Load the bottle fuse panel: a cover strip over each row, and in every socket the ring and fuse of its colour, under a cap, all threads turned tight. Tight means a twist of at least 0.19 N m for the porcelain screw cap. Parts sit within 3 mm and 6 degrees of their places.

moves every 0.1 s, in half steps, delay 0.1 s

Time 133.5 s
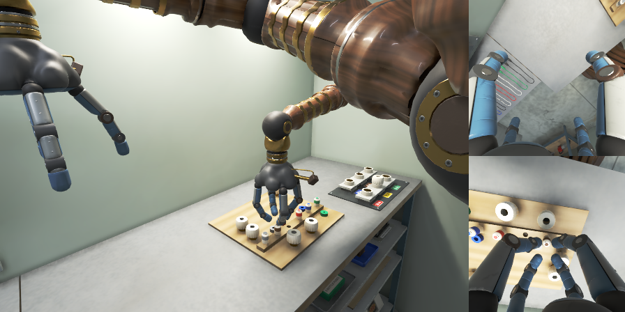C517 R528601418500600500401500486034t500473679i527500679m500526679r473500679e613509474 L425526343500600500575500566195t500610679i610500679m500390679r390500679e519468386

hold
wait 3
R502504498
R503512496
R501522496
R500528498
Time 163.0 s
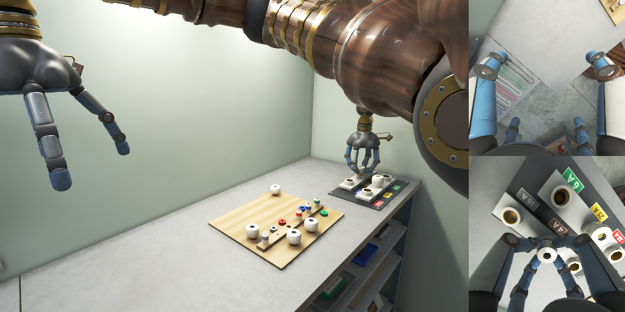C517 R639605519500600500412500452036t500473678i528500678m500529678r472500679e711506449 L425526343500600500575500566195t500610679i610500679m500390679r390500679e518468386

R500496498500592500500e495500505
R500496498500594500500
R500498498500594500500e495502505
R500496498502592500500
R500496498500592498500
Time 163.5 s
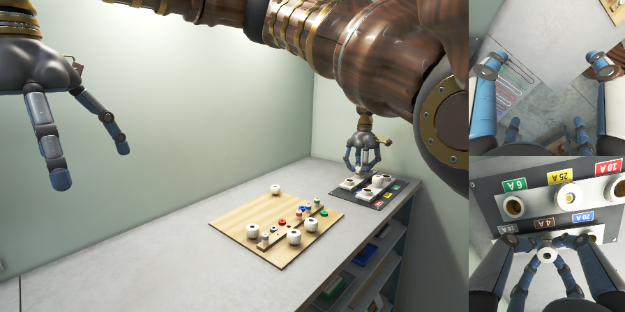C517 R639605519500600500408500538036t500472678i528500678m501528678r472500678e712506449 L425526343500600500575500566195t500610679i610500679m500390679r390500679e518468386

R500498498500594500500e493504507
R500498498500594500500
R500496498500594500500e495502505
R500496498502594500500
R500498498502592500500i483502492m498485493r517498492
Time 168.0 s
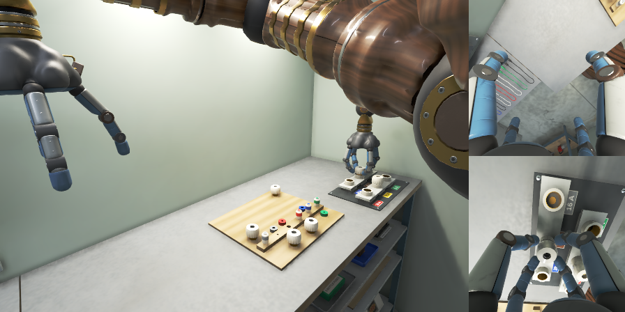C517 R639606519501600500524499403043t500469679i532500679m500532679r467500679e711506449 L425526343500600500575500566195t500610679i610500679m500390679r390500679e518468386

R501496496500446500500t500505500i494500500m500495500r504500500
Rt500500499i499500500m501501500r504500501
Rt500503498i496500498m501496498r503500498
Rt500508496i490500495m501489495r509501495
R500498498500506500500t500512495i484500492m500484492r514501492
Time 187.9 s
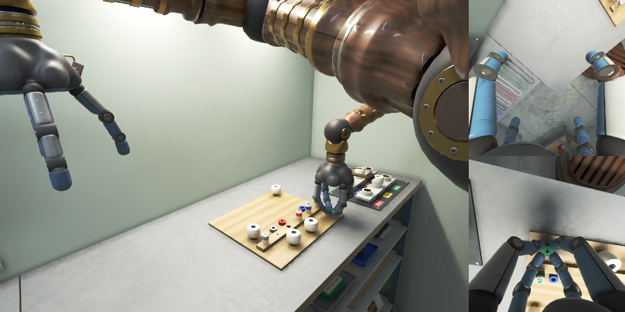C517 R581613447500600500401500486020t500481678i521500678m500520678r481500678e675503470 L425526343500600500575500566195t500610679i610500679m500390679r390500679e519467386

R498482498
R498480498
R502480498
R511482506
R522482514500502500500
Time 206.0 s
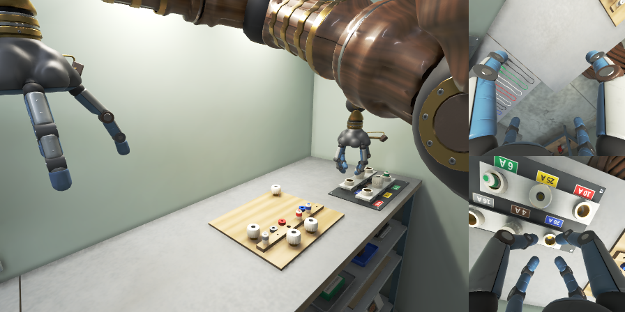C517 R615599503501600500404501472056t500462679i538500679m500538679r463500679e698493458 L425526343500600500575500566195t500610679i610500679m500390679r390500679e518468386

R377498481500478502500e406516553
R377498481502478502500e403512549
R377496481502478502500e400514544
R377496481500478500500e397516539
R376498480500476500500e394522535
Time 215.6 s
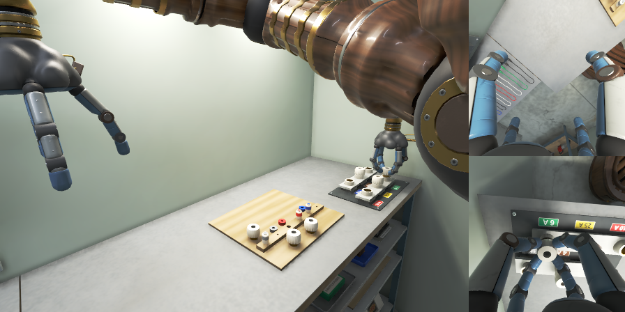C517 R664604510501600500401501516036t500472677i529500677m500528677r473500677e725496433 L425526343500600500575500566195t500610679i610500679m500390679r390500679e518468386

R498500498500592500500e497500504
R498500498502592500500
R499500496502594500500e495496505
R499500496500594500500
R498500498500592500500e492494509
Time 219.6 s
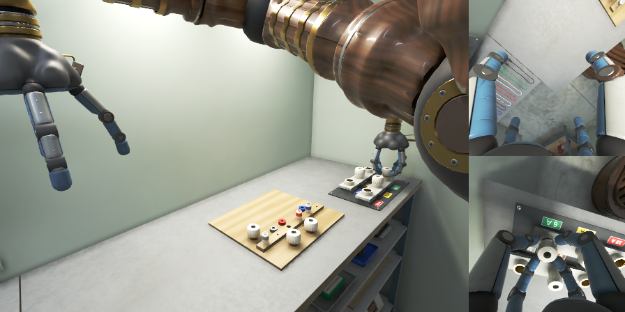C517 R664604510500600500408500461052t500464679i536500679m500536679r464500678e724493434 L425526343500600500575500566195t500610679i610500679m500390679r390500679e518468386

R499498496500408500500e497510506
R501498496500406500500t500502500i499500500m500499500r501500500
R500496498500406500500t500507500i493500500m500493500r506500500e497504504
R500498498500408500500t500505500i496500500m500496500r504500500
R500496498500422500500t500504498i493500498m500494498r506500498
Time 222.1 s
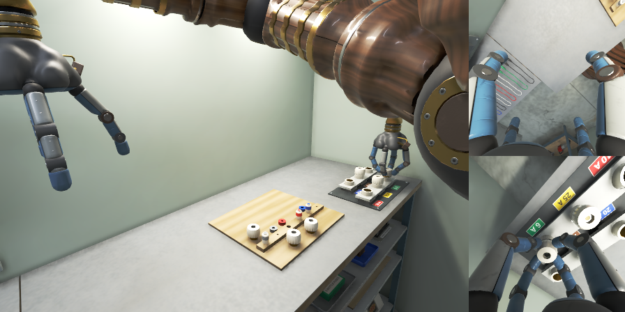C517 R664605510500600499448501585036t500472678i528500677m500528677r472500677e721486436 L425526343500600500575500566195t500610679i610500679m500390679r390500679e518468386

R498496498502594498500e490490508
R500496498502592498500e488488510
R500496498500592500500
R500496498500594500500e490492508
R500496498502594500500
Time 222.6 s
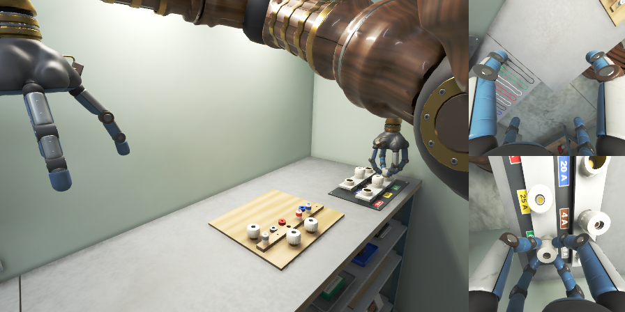C517 R664605510501600499534500594036t500472678i528500677m500528677r472500677e719482438 L425526343500600500575500566195t500610679i610500679m500390679r390500679e518468386

R500496498502594500500e486486510
R500496498500592500500
R500496498500592500500i485503493m499485493r512499495e486486510
R500496498500594500500
R500496498500594498500t500506497i491501496m500491496r508500497e486486510
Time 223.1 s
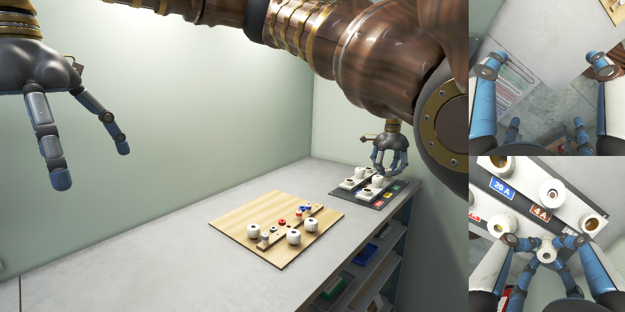C517 R664605510500600499595500532036t500472678i527500677m499528677r471499678e716478439 L425526343500600500575500566195t500610679i610500679m500390679r390500679e518468386

R501496496502594498500t500501499i499500499m500498499r502500499e484484511
R501498496502588500500t500499500i501500500m501501500r500501500
R500498498500528500500t500499500i501500500m500501500r499500500
R500496498500454500500t500498500i502500500m500502500r498500500
R500498498500414500500t500498500i502500500m500502500r497500500
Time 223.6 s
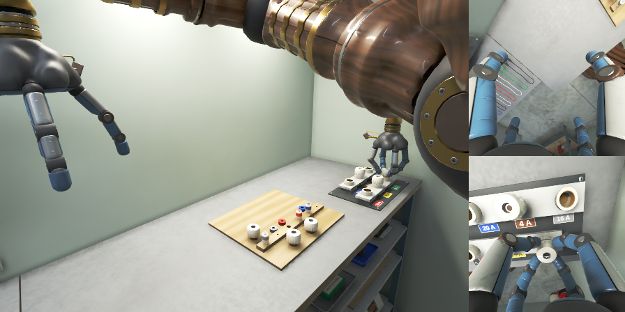C517 R664605510500600500600500495041t500470678i530500678m499531678r469499678e716477439 L425526343500600500575500566195t500610679i610500679m500390679r390500679e518468386

R501498496500406500500t500497499i503500499m500503499r497501499
R499498496500406500500t500497500i502500500e506522501
R499498496500406500500t500497500i503500500m500503500r498500500
R498498498500406500500t500497501i503500501m500503501r498500501e506518499
R500498498500408500500i503500501
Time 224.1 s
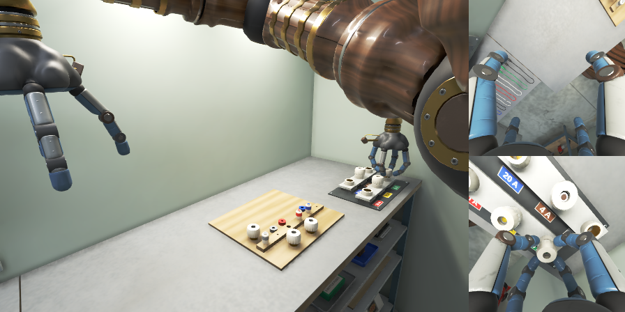C517 R664605510501600500565500576049t500465678i533500678m499534678r466500678e719482438 L425526343500600500575500566195t500610679i610500679m500390679r390500679e518468386

R500498498500408500500r498500501e504518501
R500498498500408500500i502500501m501501501
R498496498500408500500e502514502
R501498496498408500500
R501498496500406500500e502514502
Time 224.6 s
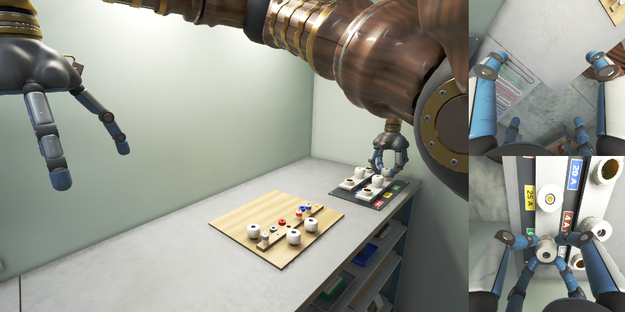C517 R664605510500600500482500598052t500464678i536500679m500536679r464500679e721486437 L425526343500600500575500566195t500610679i610500679m500390679r390500679e518468386

R498498498500406500500
R498496498500408500500e502516502
R500498498500408500500
R500498498500406500500e499512504
R498498498500406500500
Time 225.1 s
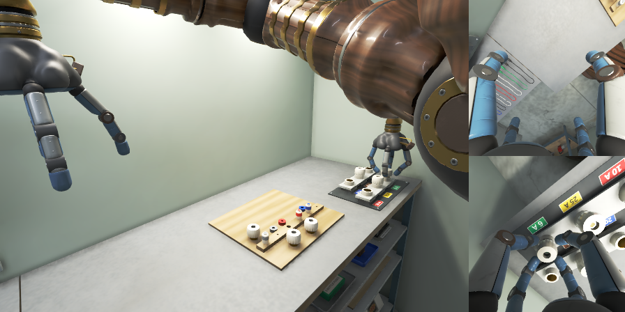C517 R664605510500600500412500547052t500464678i536500679m500536679r464500679e723489436 L425526343500600500575500566195t500610679i610500679m500390679r390500679e518468386

R499496496500408500500e497510506
R501498496500408500500
R500498498500408500500e500508502
R501498496500408500500
R500496498500406500500e502510500
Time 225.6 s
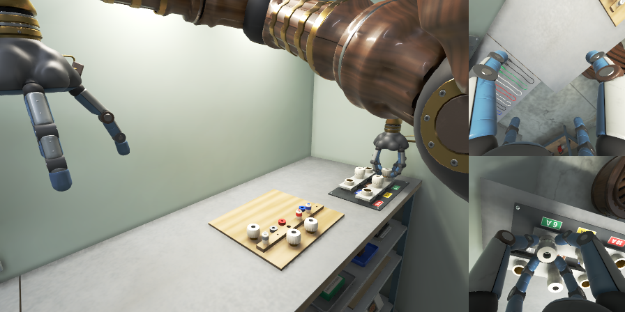C517 R664605510500600499408500461052t500464678i536500679m500536679r464500679e723491435 L425526343500600500575500566195t500610679i610500679m500390679r390500679e518468386

R500498498500406500500
R500498498500408500500e500508502
R499498496500408500500
R499496496502408500500e500508502
R498498498502408500500t500503500i496500500m500496500r504500500
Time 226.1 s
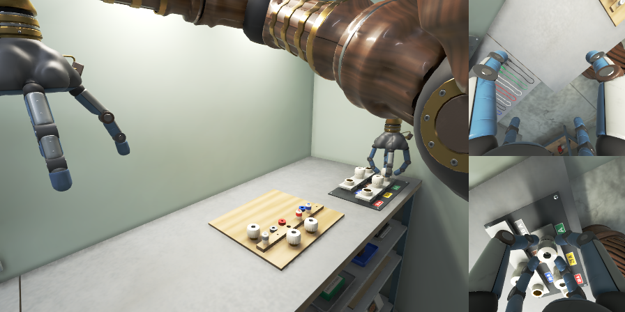C517 R664605510500600500473500404052t500464678i536500679m500536679r464500679e724493434 L425526343500600500575500566195t500610679i610500679m500390679r390500679e518468386

R500498498500406500500t500509500i490500500m500490500r510500500e497510506
R500498498500410500500t500501500i496500499m500497499r503500499
R500496498500440500500t500500501i499500500m500499500r501500500e497504504
R501498496500476500500t500503500i499500500m500499500r504500500
Ri501500500m500501500r504500500
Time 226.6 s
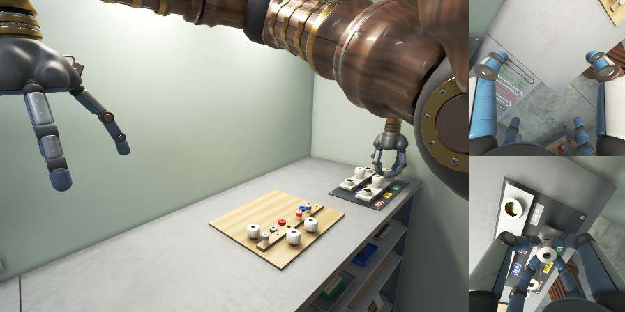C517 R664605510500600500536500407043t500469679i531500679m500531679r469500679e725494434 L425526343500600500575500566195t500610679i610500679m500390679r390500679e518468386

Rt500505500r505500500
R500496498500504500500t500503498i494500497m500494497r505500497
R500498498500534500500t500507496i487500495m500487495r512500494
R501498496500570500500t500511494i482500492m500482492r517500491e488484512
R500496498502588500500t500509495i485501494m499486494r515499493e486470511
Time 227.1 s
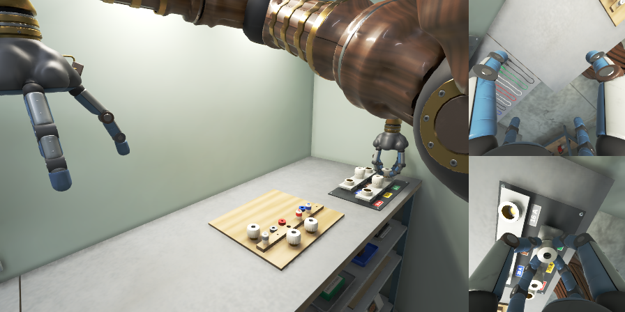C517 R664606510500600499510499400037t500472678i528499678m501528678r472501678e724493435 L425526343500600500575500566195t500610679i610500679m500390679r390500679e518468386

R500496498502594498500t500511495i485501493m499485494r516499492
R500496498500594500500t500510495e492498509
R500496498500594500500m499485493r516498492
R500496498500594500500i484501493e495494505
R500496498502592500500
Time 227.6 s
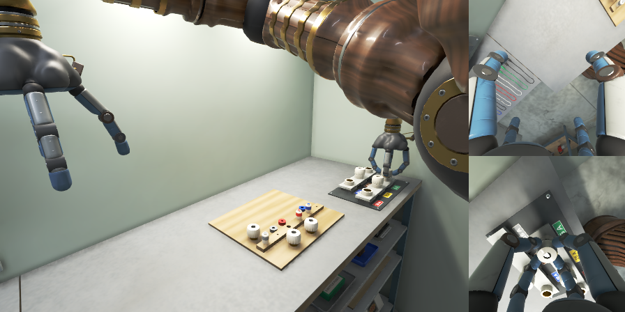C517 R664606510500600499428500431036t500472678i528499678m500528678r472500678e723489436 L425526343500600500575500566195t500610679i610500679m500390679r390500679e518468386

R500496498502592498500e493492507
R500496498500594498500e490490508
R500498498500594500500e490490508
R500496498502592500500
R498496498502592500500e490490508
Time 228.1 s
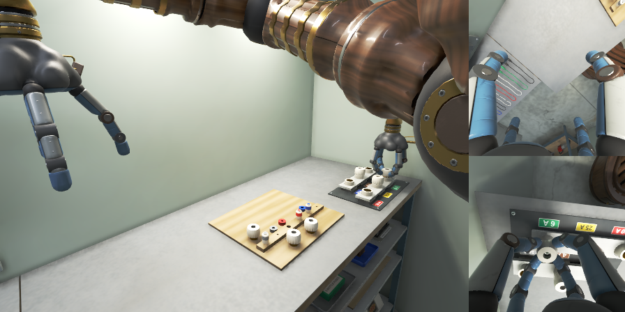C517 R664606510500600500401500512036t500472678i528499678m500528678r472500678e721487436 L425526343500600500575500566195t500610679i610500679m500390679r390500679e518468386

R498498498500594500500
R500498498500594500500e488492512
R500496498500594500500
R500496498500592498500e488490510
R500498498500592498500m498486494r516497492
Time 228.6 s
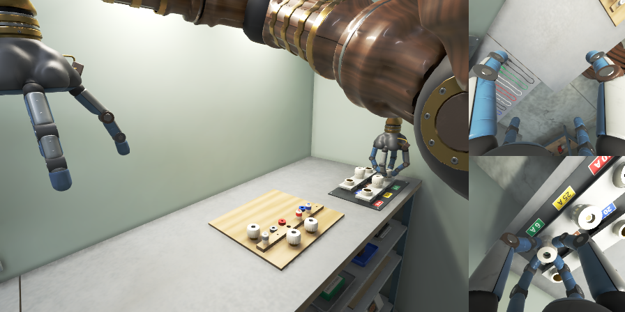C517 R664606510500600499448501585036t500472678i528499678m500528677r472500678e719483438 L425526343500600500575500566195t500610679i610500679m500390679r390500679e518468386

R498498498502594500500e488486508
R499496496502594500500
R500496498500592500500e486488511
R500498498500592500500
R501498496500594498500e486488510
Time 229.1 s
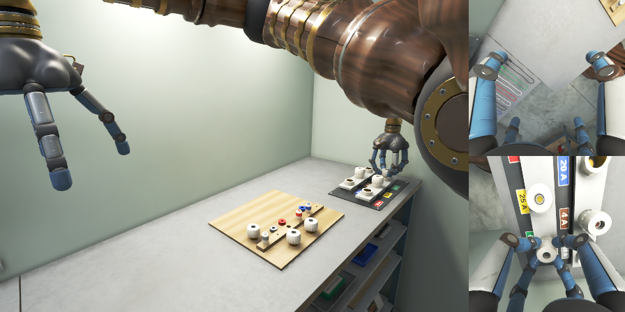C517 R664606510500600500534500594036t500471678i528499678m499527678r472499678e717479439 L425526343500600500575500566195t500610679i610500679m500390679r390500679e518468386

R499496496500594500500
R498498498500592500500e484486511
R498498498500594500500
R498498498500596500500e481484513
R501498496500598500500t500506497i492500496m500492496r510499495
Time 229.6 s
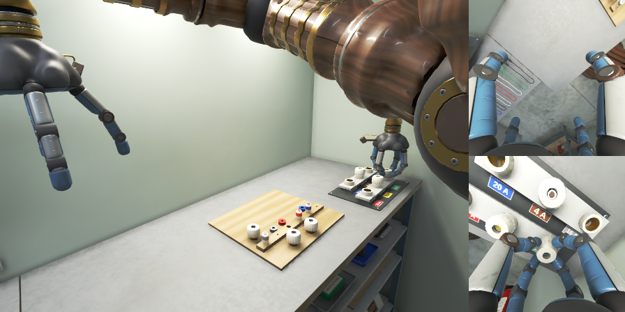C517 R665606510500600500595500531036t500471678i528499678m499528678r472499678e713474441 L425526343500600500575500566195t500610679i610500679m500390679r390500679e518468386

R498498498500598498500t500501500i499500500m500499500r501500500e479482512
R498498498500584498500t500499500i501500500m500501500r499500500
R498498498500516500500t500498500i501500500m500501500r499500500e522534494
R501498496500442502500t500498500i502500500m500501500r499499500
R503498496502410502500t500497500i502500500m500501500r498499500
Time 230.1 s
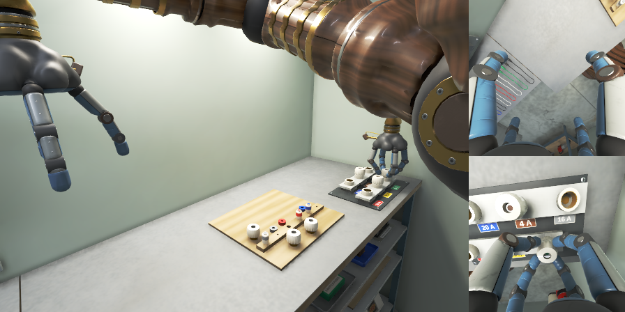C517 R664606510500600499600500499042t500469679i531500679m499531679r469499679e715476440 L425526343500600500575500566195t500610679i610500679m500390679r390500679e518468386

R500498498502406500500t500495500i505500500m501505500r494500500
R498498498500406498500i505500500r495501500e506524501
R498496498500406500500m501504500
R501498496500408500500e504520503
R503498496500408500500
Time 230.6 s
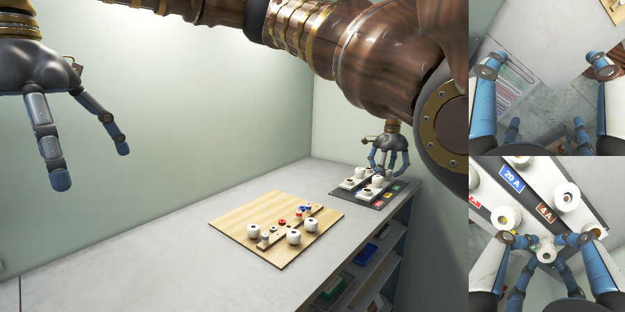C517 R664606510500600500563500578051t500464679i535500678m500535679r464499679e719482438 L425526343500600500575500566195t500610679i610500679m500390679r390500679e518468386

R500498498500406500500e504520503
R500498498500408500500m500501500
R498498498500408500500e502514502
R498498498500406500500
R500496498500406500500e499512504
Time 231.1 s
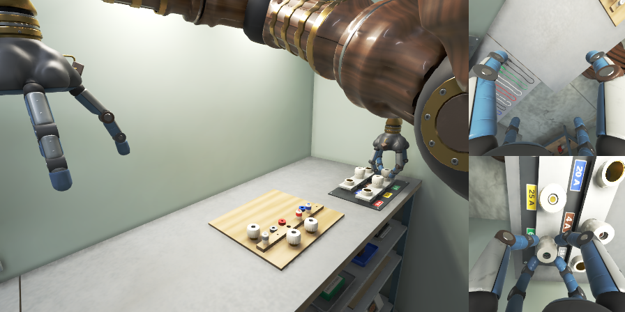C517 R664606510500600500478500598052t500464679i536500678m500536679r464499679e721486437 L425526343500600500575500566195t500610679i610500679m500390679r390500679e518468386

R501498496500408500500
R501498496500408500500
R500498498500408500500e502516502
R500496498500408498500
R498498498500406498500e497508506
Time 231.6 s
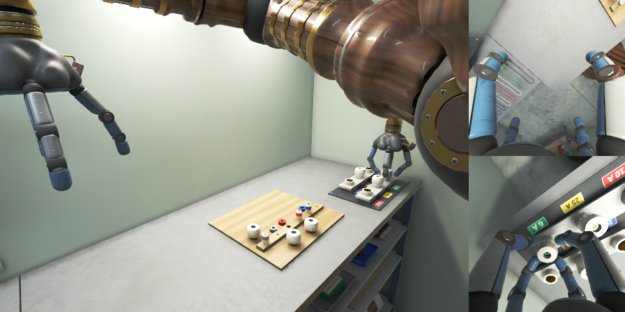C517 R665606510500600500410500544052t500464679i536500678m500536679r464499679e722489436 L425526343500600500575500566195t500610679i610500679m500390679r390500679e518468386

R498498498500406500500
R498498498500408500500e499514504
R501498496500408500500
R501496496500408500500e497510506
R501496496500408500500t500505500i495500500m500495500r506501499
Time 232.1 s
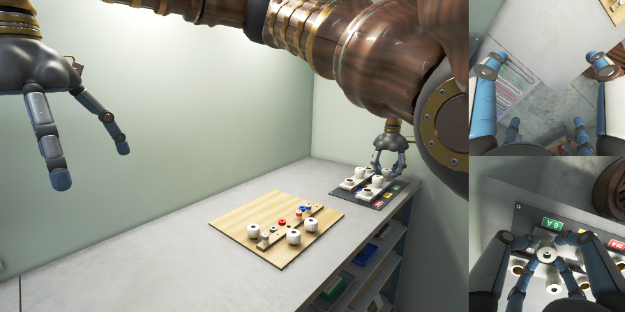C517 R664606510500600500409500458052t500464679i536500678m500536679r464499679e723491435 L425526343500600500575500566195t500610679i610500679m500390679r390500679e518468386

R500498498500406500500t500510500i490500500m500489500r506501499e497510506
R500498498500414500500t500504500i494500500r505500500
R498498498500448500500t500505500i495500500m500495500r504500500
R498498498502482500500t500499500i500500499m501500500r504500501
R500498498t500501500i499500500m501498499r502500500
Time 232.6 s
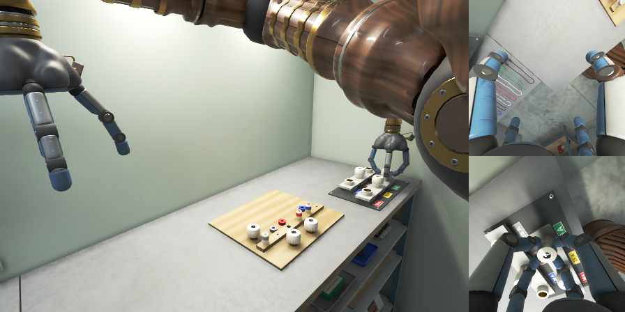C517 R664606510500600500449500414039t500471679i530500679m499530680r470500679e724493435 L425526343500600500575500566195t500610679i610500679m500390679r390500679e518468386

R500498498500500500500t500505498i492500497m501490496r506500497
Rt500510496i485500494m500484493r512500494
hold
R500498498500508500500t500511495i483500492m501481491r514500493
R500498498500540500500t500513493i479500489m501477488r519500490e495494505
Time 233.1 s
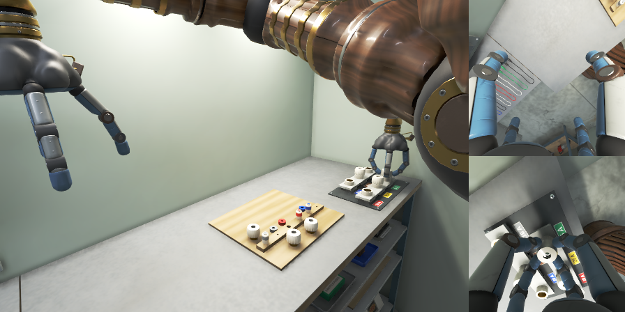C517 R664606510500600499447500415037t500472679i528500679m500528679r472500678e724493435 L425526343500600500575500566195t500610679i610500679m500390679r390500679e518468386

R500498498502576500500t500509495i485500493m500483492r513500494
R500498498502592500500t500510495i484500492m500482491r514499493e495496505
R500496498500594500500t500512494i481501491m499480490r516499492
R500496498500594500500t500514493i478501489m499477488r519499490e490494510
R500496498500594498500
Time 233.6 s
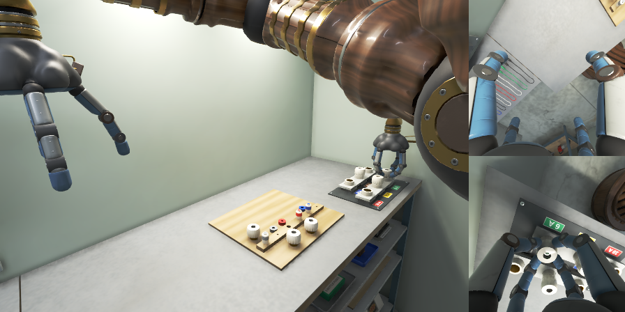C517 R664606510500600499402500481036t500472678i528500679m500528679r472500678e723491436 L425526343500600500575500566195t500610679i610500679m500390679r390500679e518468386

R498496498500594498500e493492507
R498496498502594500500
R500496498502594500500e493492507
R500496498500594500500
R500496498500594500500e493492507
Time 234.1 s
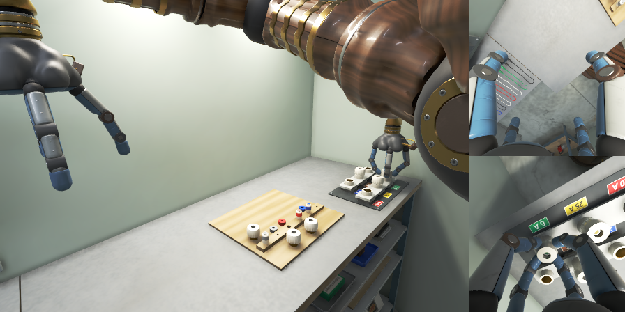C517 R664607510500600499424501566036t500472678i528499679m500528679r472500678e722488436 L425526343500600500575500566195t500610679i610500679m500390679r390500679e518468386

R500496498502594498500
R498496498502594498500e490490508
R500496498500594500500
R500496498500594500500e490492508
R500496498502594500500i478502489
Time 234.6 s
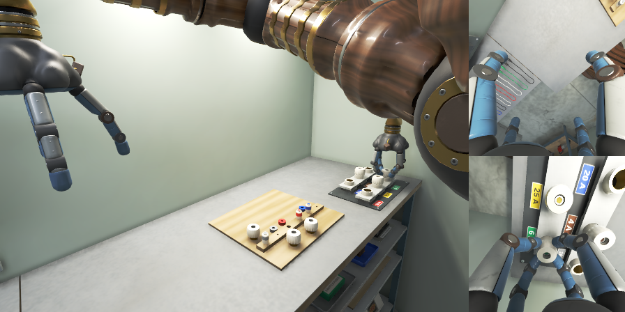C517 R664607510500600499505501600036t500472678i528499679m500527679r472500678e720485437 L425526343500600500575500566195t500610679i610500679m500390679r390500679e518468386

R500496498502594500500e488488510
R500496498500594500500
R498496498500594498500e486488511
R498496498500594498500
R498496498500594500500t500513493i480503490m499479490r518499491e486484510
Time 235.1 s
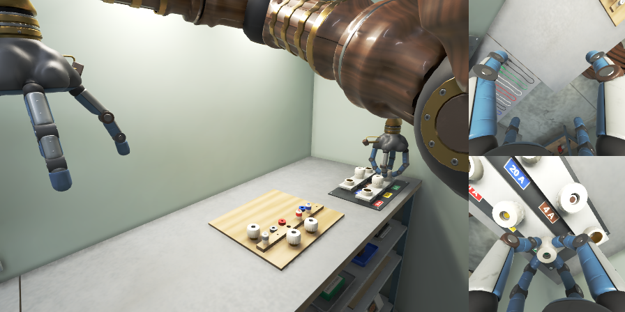C517 R664607510501600500581500558036t500472678i528498678m501528679r472501678e718482439 L425526343500600500575500566195t500610679i610500679m500390679r390500679e518468386

R500496498502594500500t500514493m497479489
R500496498502594500500i479507489m495478489r519495490
R500496498500590500500i479509489m493478489r519493490e486488510
R501496496500558500500i481513490m489478489r519487490
Ri483516491m485479489r520481490
